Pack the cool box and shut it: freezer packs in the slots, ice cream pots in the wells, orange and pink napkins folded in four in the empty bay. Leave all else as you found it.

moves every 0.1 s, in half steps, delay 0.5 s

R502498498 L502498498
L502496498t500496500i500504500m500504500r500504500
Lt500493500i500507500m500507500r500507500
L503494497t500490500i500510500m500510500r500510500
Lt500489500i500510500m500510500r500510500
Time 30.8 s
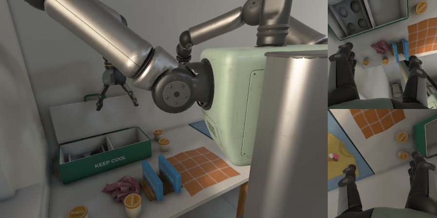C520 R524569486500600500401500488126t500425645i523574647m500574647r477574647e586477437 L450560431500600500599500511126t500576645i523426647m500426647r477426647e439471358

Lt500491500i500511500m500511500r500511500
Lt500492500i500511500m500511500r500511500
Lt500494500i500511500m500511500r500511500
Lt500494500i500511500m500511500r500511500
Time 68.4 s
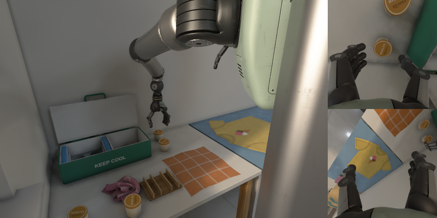C520 R580530478500600500402500522126t500425645i523574647m500574647r477574647e623439411 L489619505500600499411499454077t500548645i523454647m500454646r477453646e478508441

L501504496t500489500i500512500m500512500r500511500
Lt500499500i500501500m500501500r500501500
Lt500496500i500501500m500501500r500501500
Lt500493499i500501500m500503500r500501500
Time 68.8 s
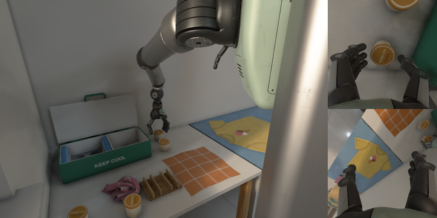C520 R580530478500600500402500522126t500425645i523574647m500574647r477574647e623439411 L488630506500600499411500454071t500546645i523456647m500456646r477457646e484516443

Lt500491498i500503499m500505499r500504499
hold
Lt500491498i500505499m500510499r500505499
L501494494t500492499m500511499r500504500
Li500504500m500512499
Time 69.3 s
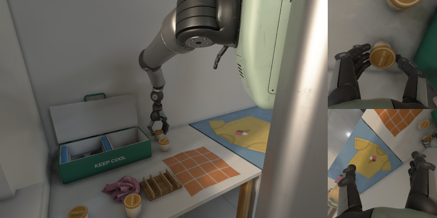C520 R580530478500600500402500522126t500425645i523574647m500574647r477574647e623439411 L488632506500600500411500454057t500539645i523465647m500463647r477465646e486518443

Lt500491499i500504500r500503500
Li500503500r500502500
hold
hold
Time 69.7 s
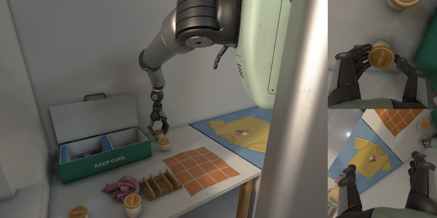C520 R580530478500600500402500522126t500425645i523574647m500574647r477574647e623439411 L488632506500600500411500454054t500534644i523468646m500463647r477469646e486518443

L503472495
L501446494
L499418496
L499400494e464442498
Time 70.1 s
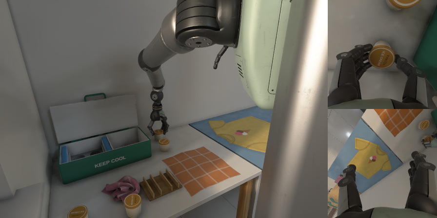C520 R580530478500600500402500522126t500425645i523574647m500574647r477574647e623439411 L488631506500600500411500454053t500535645i523469646m500464647r477471646e486518443

L493392492
L483398486
L457422472497500503500
L433446459495500505500
